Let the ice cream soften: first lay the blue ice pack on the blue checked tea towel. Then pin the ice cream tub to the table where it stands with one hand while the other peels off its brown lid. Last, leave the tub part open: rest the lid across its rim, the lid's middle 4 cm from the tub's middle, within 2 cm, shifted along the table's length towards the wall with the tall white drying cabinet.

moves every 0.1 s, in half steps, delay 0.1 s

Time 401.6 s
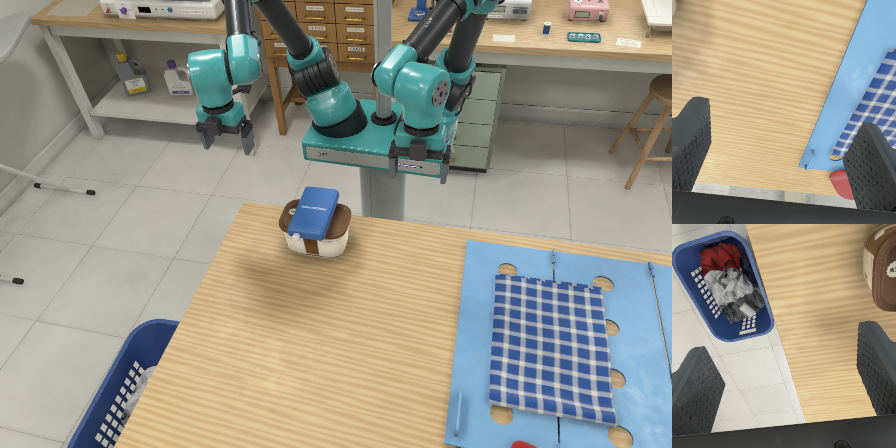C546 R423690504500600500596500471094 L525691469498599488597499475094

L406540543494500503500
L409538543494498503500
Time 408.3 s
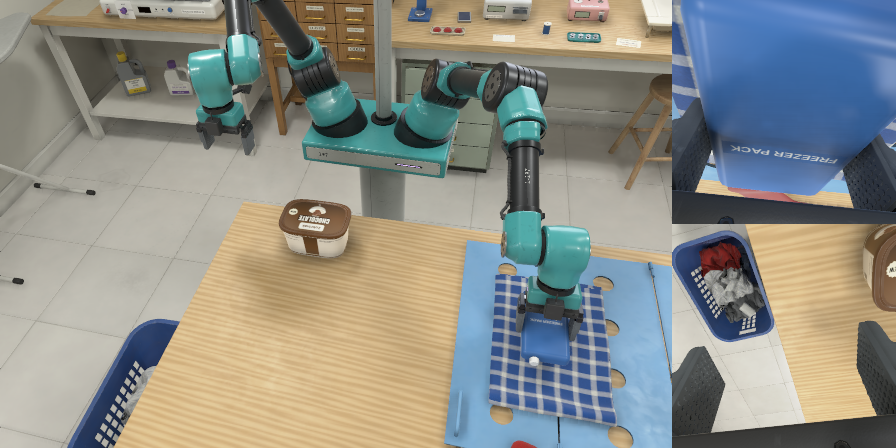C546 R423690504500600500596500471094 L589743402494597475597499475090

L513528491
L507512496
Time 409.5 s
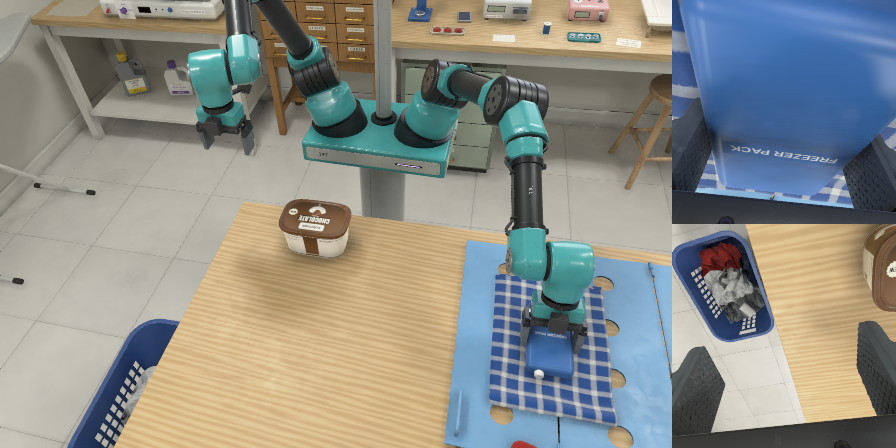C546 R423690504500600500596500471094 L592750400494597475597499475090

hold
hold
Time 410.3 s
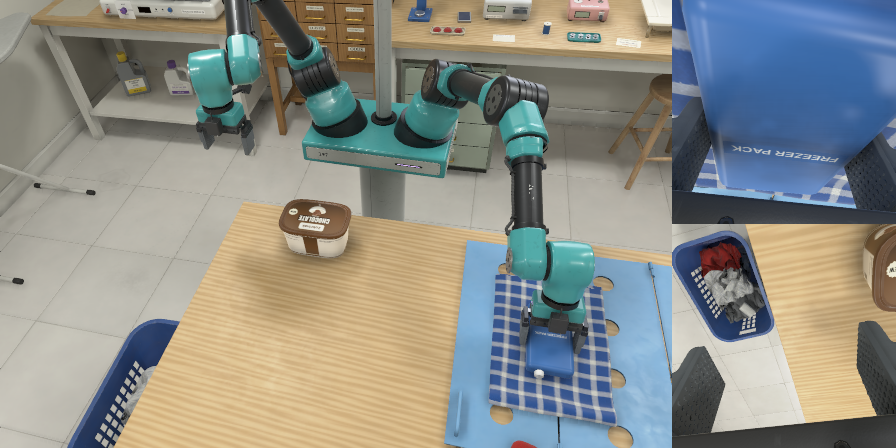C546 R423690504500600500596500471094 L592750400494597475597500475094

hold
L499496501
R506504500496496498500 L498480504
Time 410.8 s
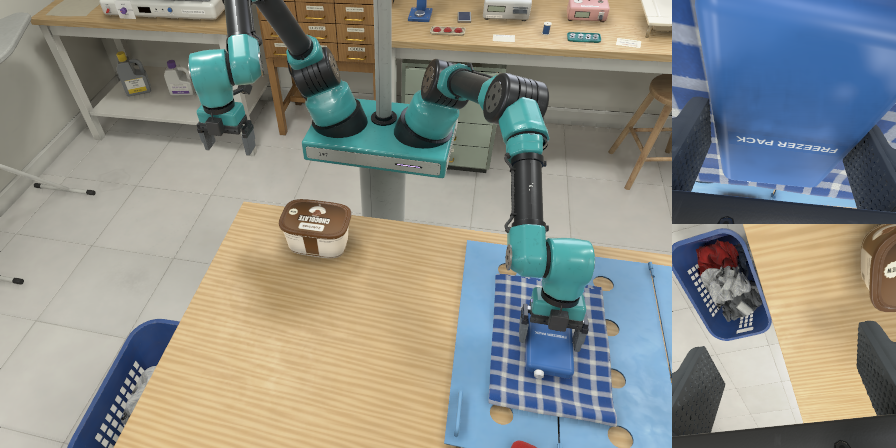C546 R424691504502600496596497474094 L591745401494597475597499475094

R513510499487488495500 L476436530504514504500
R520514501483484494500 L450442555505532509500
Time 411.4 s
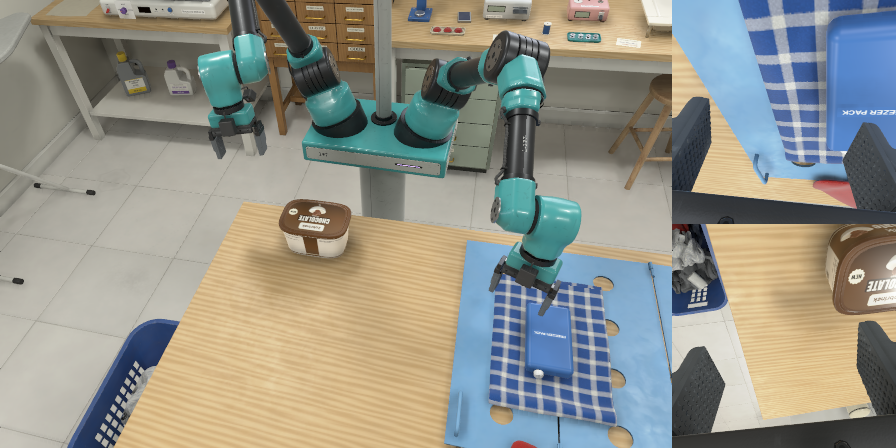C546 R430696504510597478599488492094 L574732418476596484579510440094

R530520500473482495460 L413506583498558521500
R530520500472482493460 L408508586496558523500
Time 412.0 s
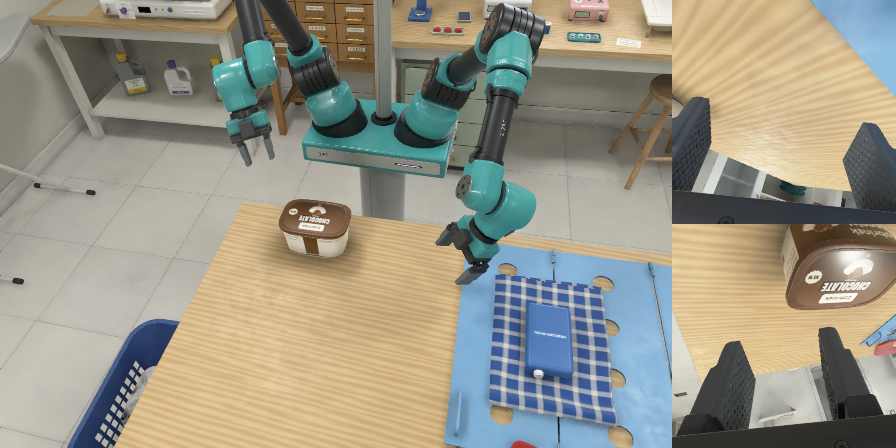C546 R440703504523585452597484518043 L544735446448585503523518404094

R525516501476488500500 L410510586483548529500
R523514501480490502500 L415510582485544528500
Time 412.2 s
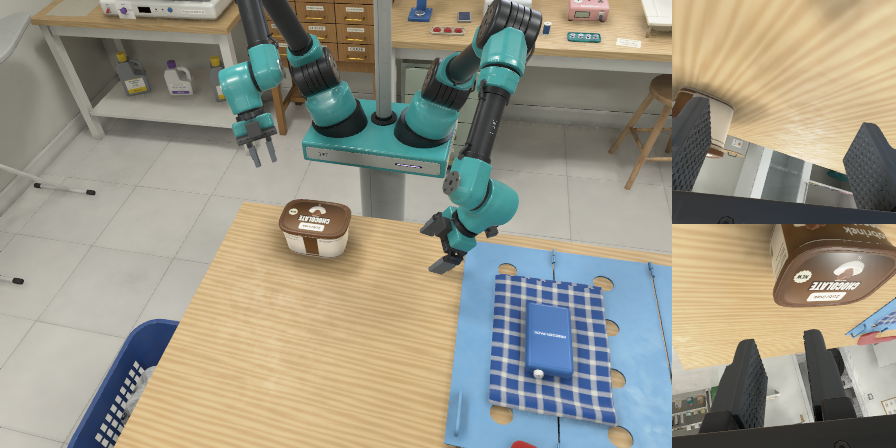C546 R444705504525579444596487525021 L532736458438578510499511401094

R518512502484492504500 L425508572485538525500
R513510502487494504500 L443508556488528519500
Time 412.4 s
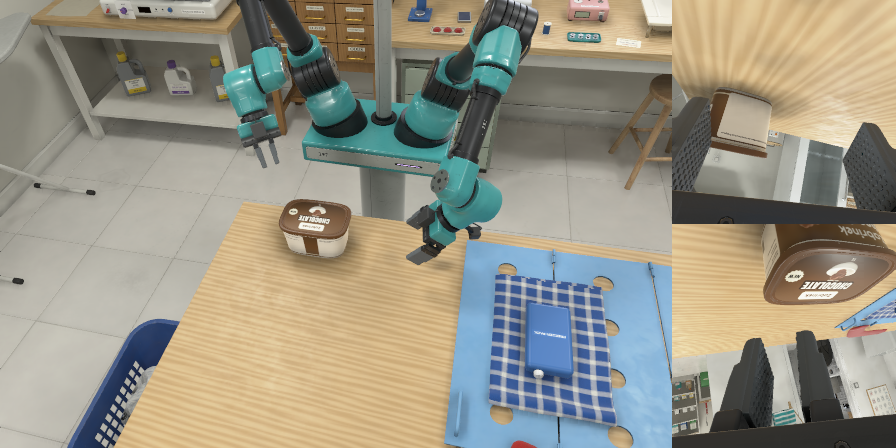C546 R446707504526575440595490529020 L523737466433573514484504401094

R508508500490496501500 L462506535494518514500
R506504500494498500500 L482502516
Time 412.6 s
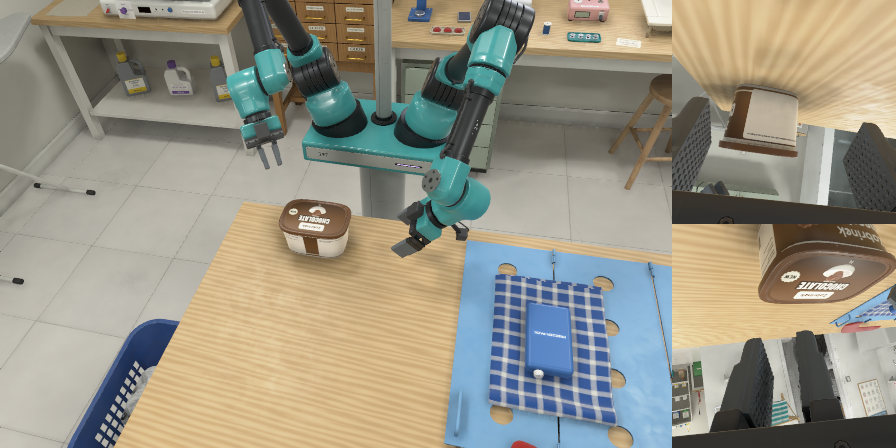C546 R447708504526574438595492531020 L520737470431571516478501402094

hold
L500500500500500500500
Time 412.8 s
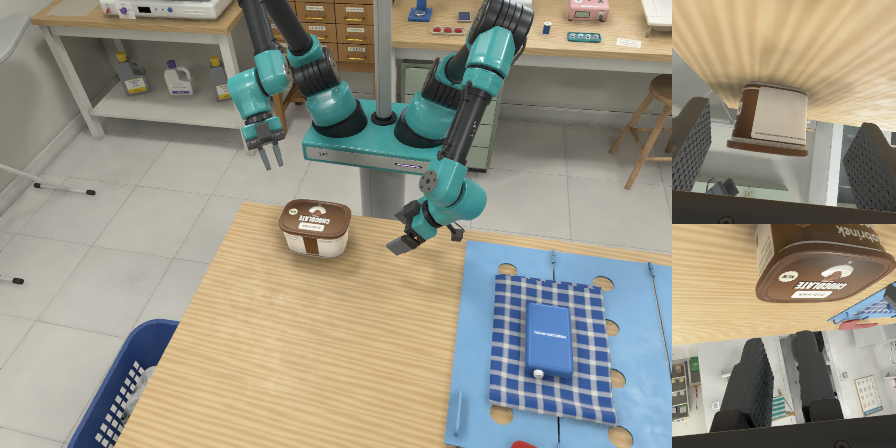C546 R447708504527573437595492531020 L518737471430569518476500403094

hold
R503502500499500501500 L499502501503496500500
R508506500493498504500 L496502501514488498500
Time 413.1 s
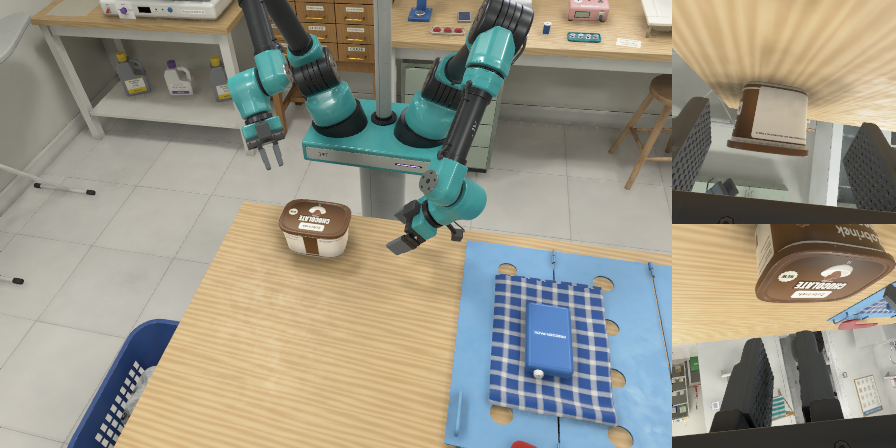C546 R447708504527573437595492531020 L518737471430569517476500403094

R517510501486494505500 L490500501527476497500
R525514501478492509500 L484500504537466496500
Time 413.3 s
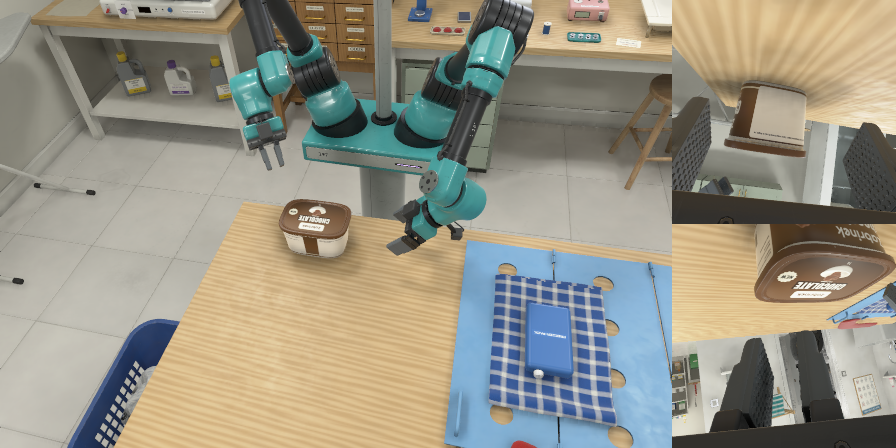C546 R448708504526572435595494532020 L518737471430569518480505402094

R528518501474494513500 L483500505544460495500
R530526503471496522500 L480502505553454492500
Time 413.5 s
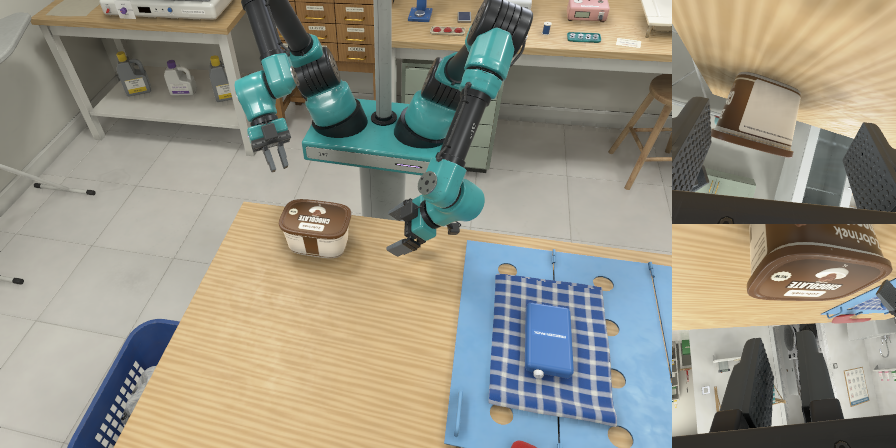C546 R451710505526567431594500535020 L516737471429568518493519402094

R535530503469496529500 L479502506560448491500
R537530504472496534500 L477500508563446491500
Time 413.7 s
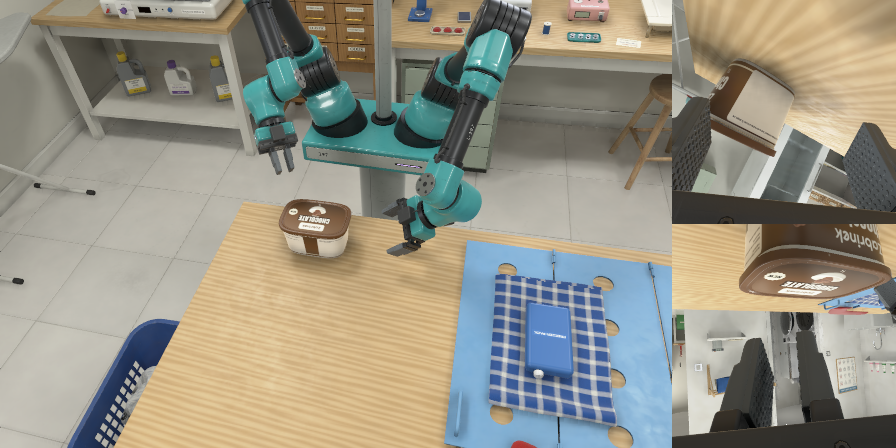C546 R455714505521559422592514536020 L513738472427565519515543411094

R537530504473496539500 L476500506565444491500
R534528504476498542500 L477502505567446490500
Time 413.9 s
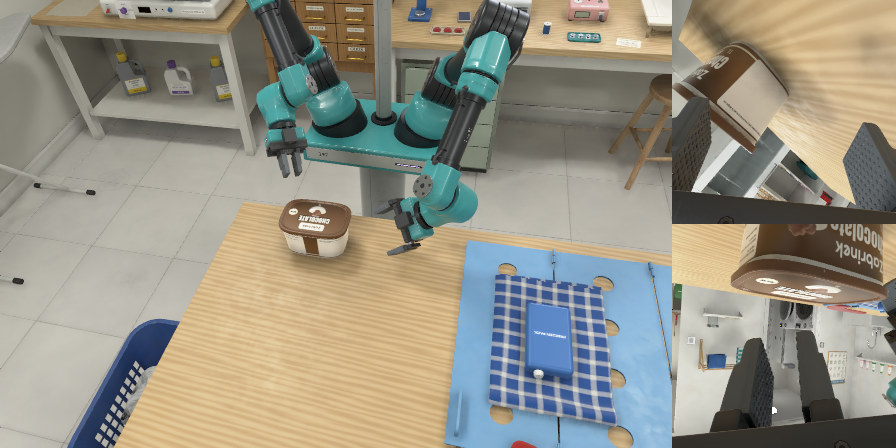C546 R458716505516554418590527535020 L512737473425564519529557424094

R532526505480500543500 L477502505567448490500
R530526505481500545500 L476500506567448490500
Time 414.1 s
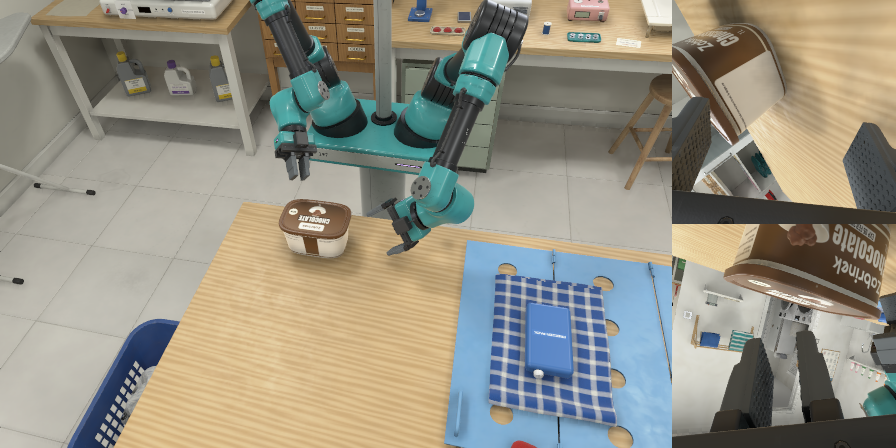C546 R462719506509548413584543533020 L509738473424562520545572448094

R530526505484500545500 L474500507568450491500
R528524504488502546500 L476500506570452490500
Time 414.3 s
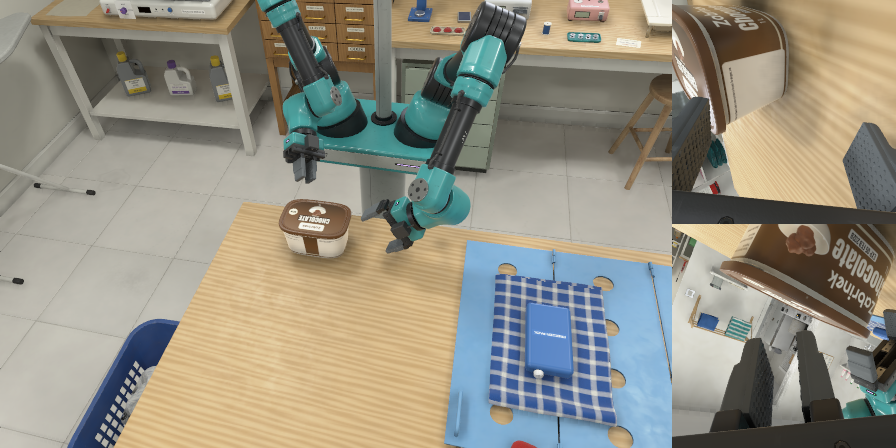C546 R466722506500541409573563528020 L506738474422559520557581485094

R525522504488504546500 L477500505570452490500
R524520505490504545500 L477500508568452488500
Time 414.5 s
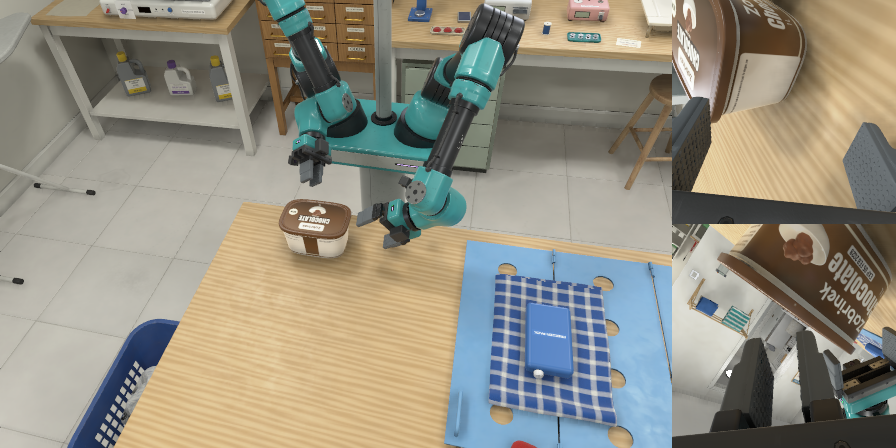C546 R468724507493538408564573525020 L504738474420557521560580510094

R524520505491506546500 L479502506571454489500
R523518504492506548500 L477502508573454490500
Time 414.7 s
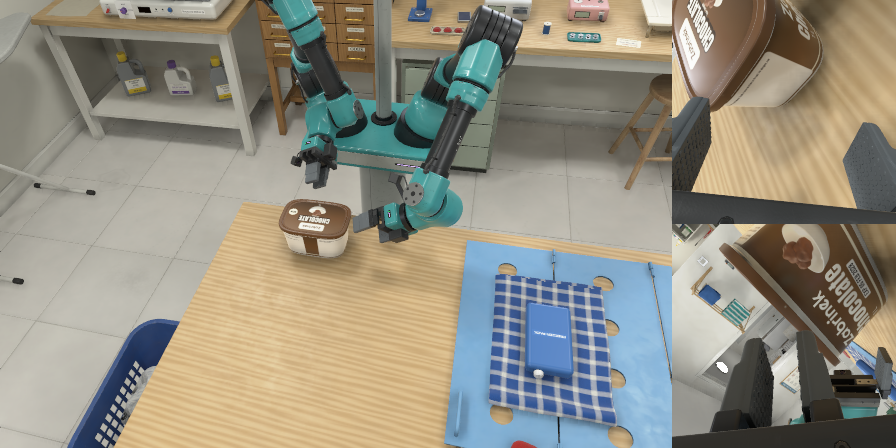C546 R471727507486532406551584521020 L501738475419555521558571540094

R521518502495506545500 L477502505571456489500
R520516504494506541500 L477500505568458488500
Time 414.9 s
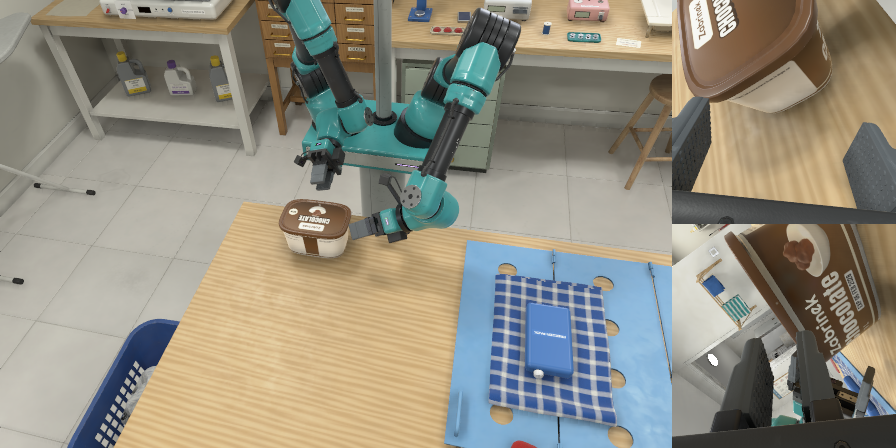C546 R474729508477525406531594517020 L498738476417551521549548573094

R517514503494506535500 L480500505567462490500
R513510502496506528500 L483500505554470491500
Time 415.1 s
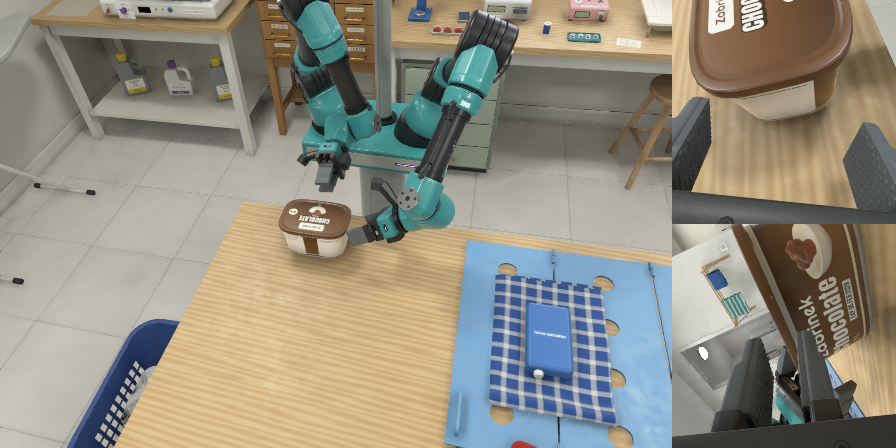C546 R476731509471519406517597515020 L495738476416549522538525589094

R510508502498506521500 L487500504538478494500
R506504500 L493500501520488498500
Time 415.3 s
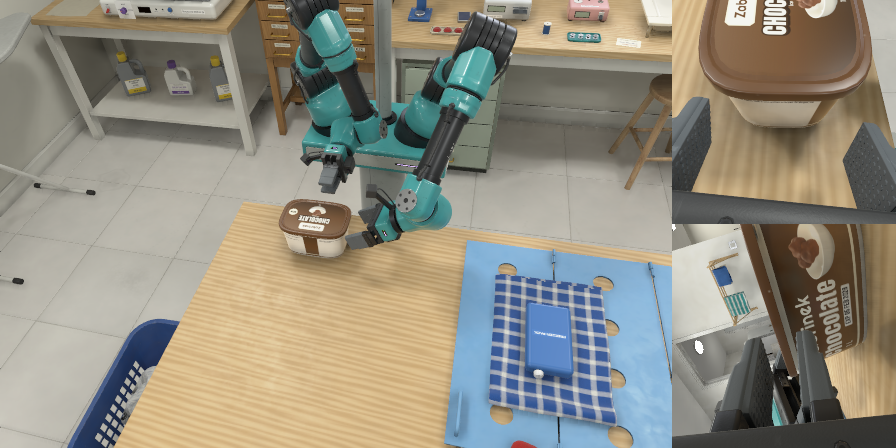C546 R477732509468516406509599514020 L494738477415548522530509595094

R503500500500500503500 L499500501507496499500
hold
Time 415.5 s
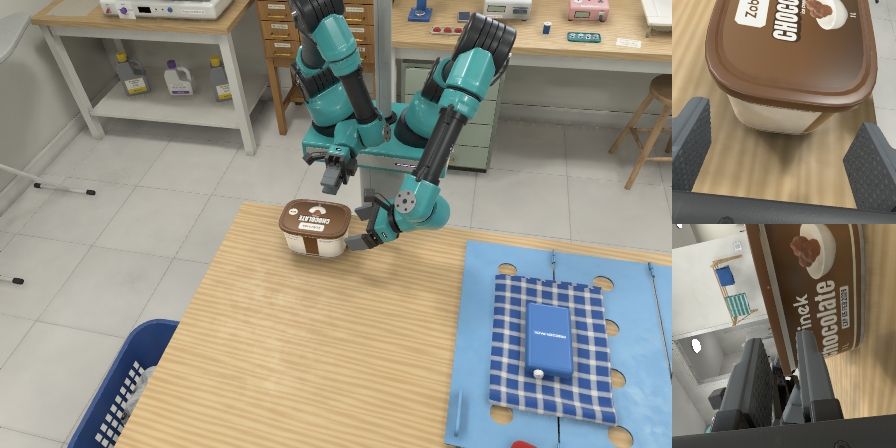C546 R478732509466514407505599513020 L493738477414547522525500597094

R500500500 L500500500
hold
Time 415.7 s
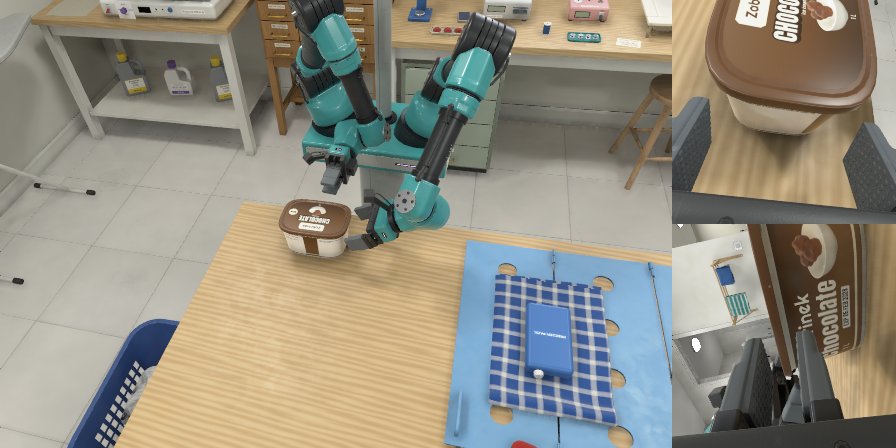C546 R478732509466514407505599513020 L493738477415547522525500597094

R503500497 L500508500
R507500490 L497520500
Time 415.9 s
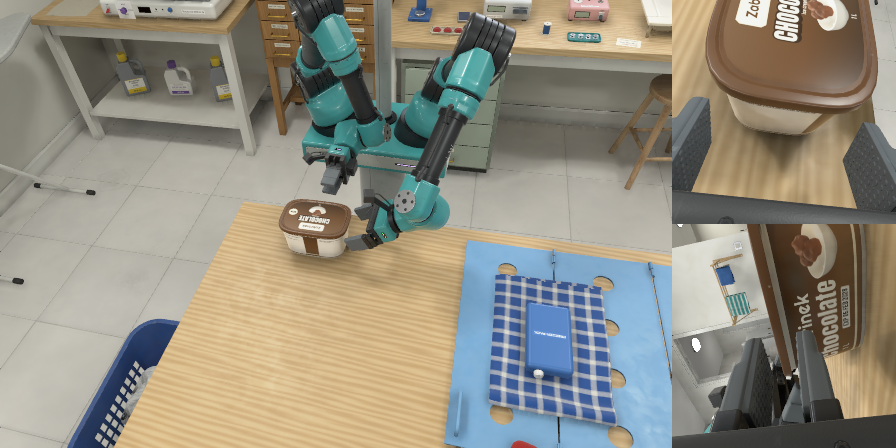C546 R478732509466514407505599513020 L493739477415547522525500597094

R512500483 L493534501500498500500
R516500479 L489544502
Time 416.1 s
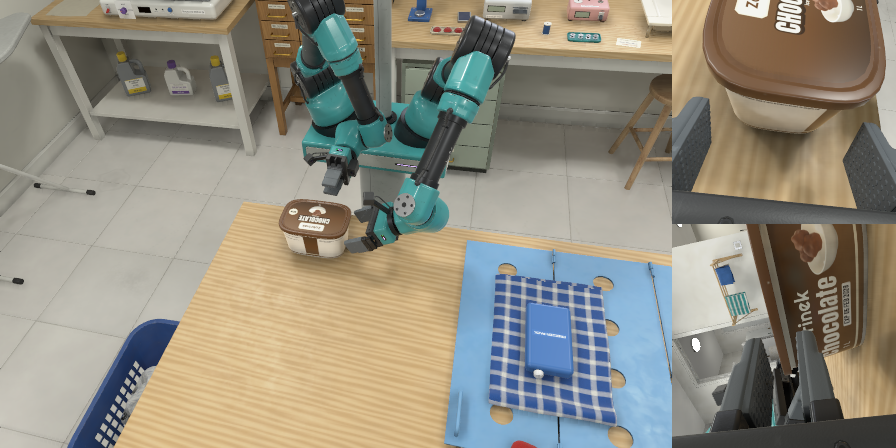C546 R479732507466514407505599513020 L492742477414547521524500597094

R522500477 L480540505
R525498471500502500500 L471526507
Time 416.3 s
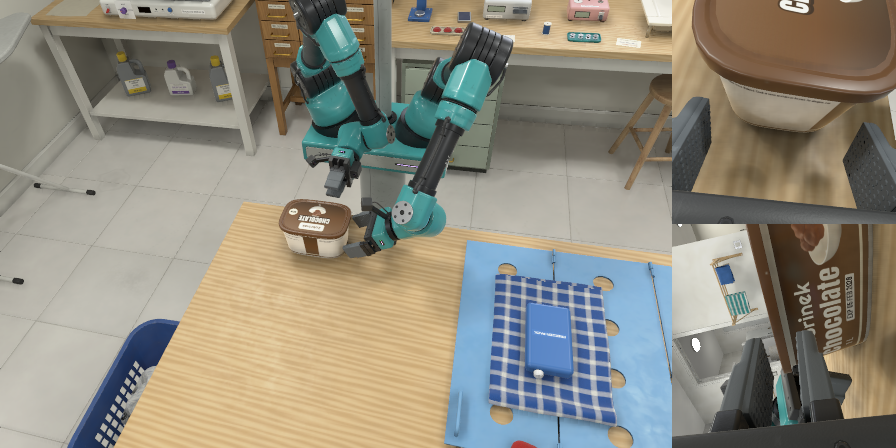C546 R481732505466514407505599513020 L491746478414547521524500597094

R522498468 L473514509
R518498464 L480508505500500500489
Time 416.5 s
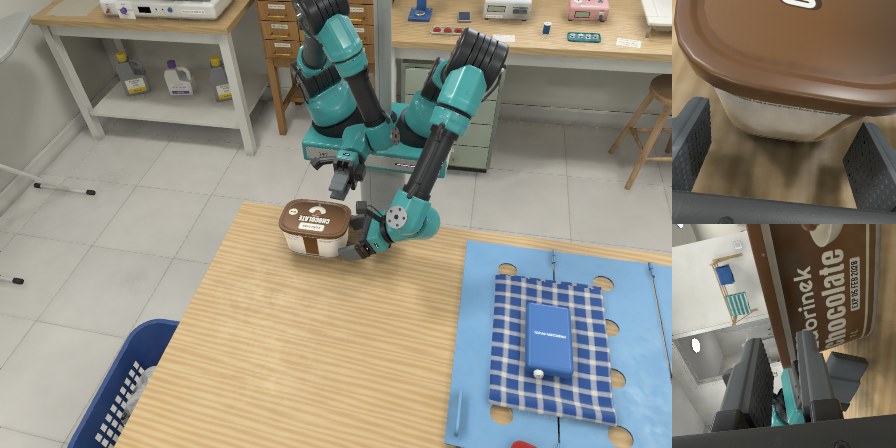C546 R484732501466514407505599513020 L487749479414547521524500597094

R508498465 L489502502
R498500469
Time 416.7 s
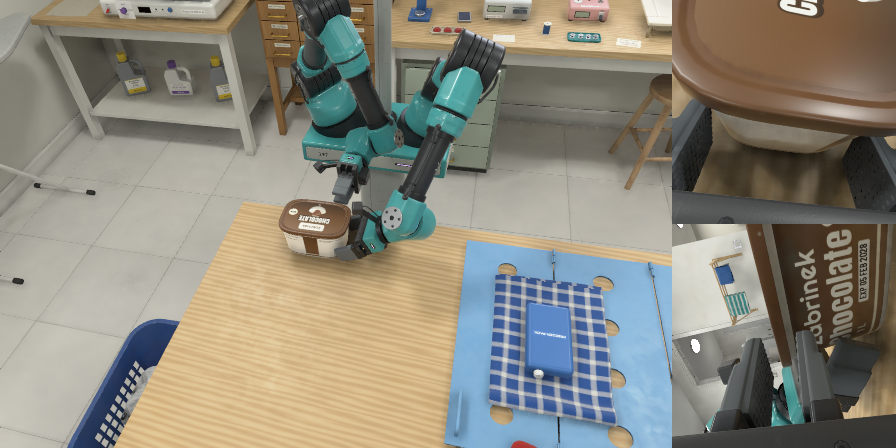C546 R485731498465514407505599513020 L486749479414547521524500597091

R494502476
R495500483 L500500500
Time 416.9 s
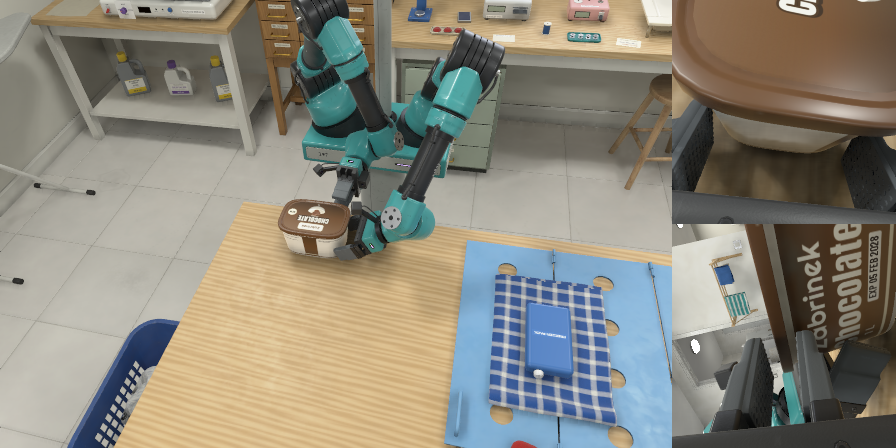C546 R485732494465514407505599513020 L486749479414547521524500597091

R496500490 L500502500
R498500491 L500504500500500500490
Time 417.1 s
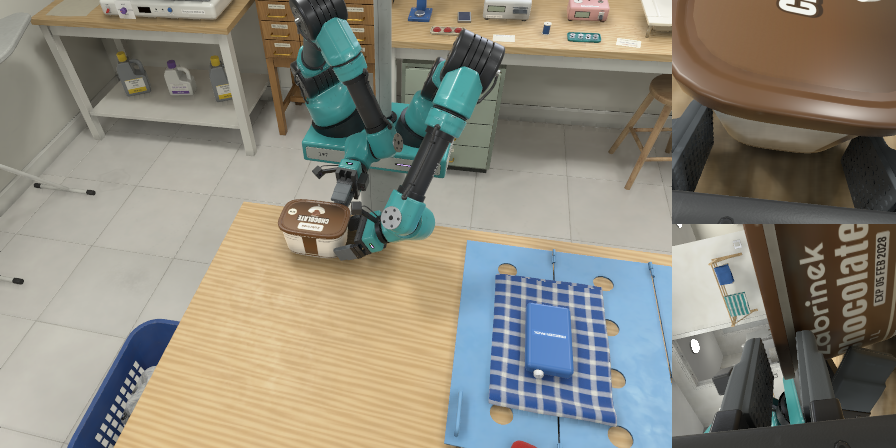C546 R484731493466514407505599513020 L486749479414547521524500597091

hold
R499500499
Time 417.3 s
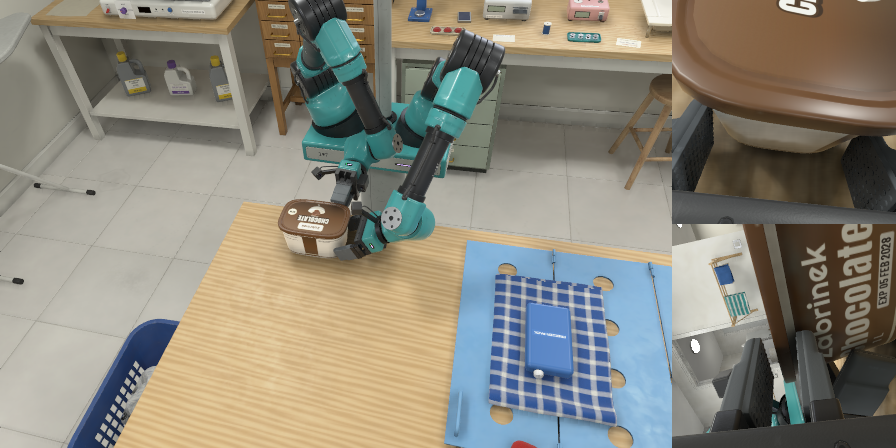C546 R484732492466514407505599513020 L486749479414547521524500597091

R499500499500500500480
hold
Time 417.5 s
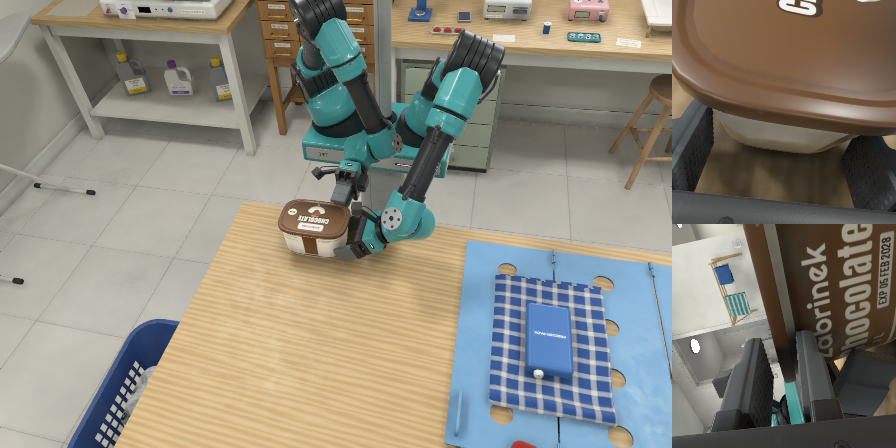C546 R484732492466514407505599513020 L486749479414547521524500597091

hold
hold
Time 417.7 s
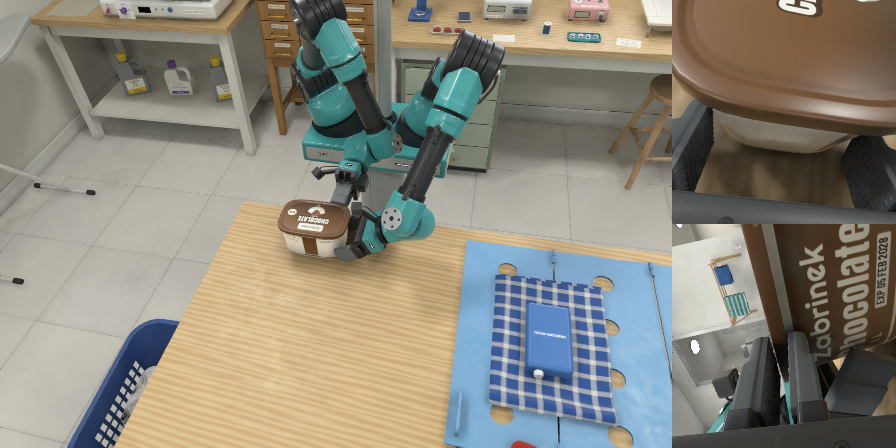C546 R484732492465514407505599513009 L486749479414547521524500597091

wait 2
R501496501
R501494504
